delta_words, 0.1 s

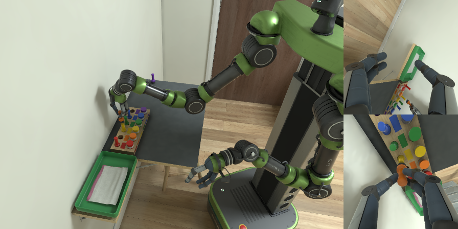R -265 890 944, -4 100 -6, 85 0 -53, 5, tips 0 -11 145, 12 12 146, -12 10 147. L 92 883 544, -67 71 -23, -67 -71 -23, 60, tips 0 39 145, 12 -38 146, -12 -38 147. Base. Camera 1045, 0 69 72, 100 0 0

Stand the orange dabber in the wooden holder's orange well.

R left 6 down 4 near 34 ccw 3 close 5t500507497i500495498m500493497 L right 0 open 1t500500500i500500500m500500500 B500500500
